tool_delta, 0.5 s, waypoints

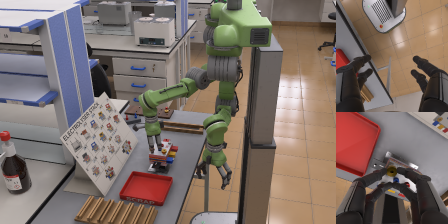R -95 953 1415, 6 100 2, -21 -1 98, 19, tips 17 -17 147, 18 17 147, -18 6 143, -18 -6 143. L 154 946 1161, 0 100 0, 79 0 -62, 93, tips 18 54 147, 18 -54 147, -18 -55 146, -18 55 147. Base. Camera 1076, -2 48 88, 100 4 0

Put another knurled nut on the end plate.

R501502499500500492487t500500500i500500500m500501500r500500500 L500500500500500500501t500500500i500499500m500499500r500501500 B500500500
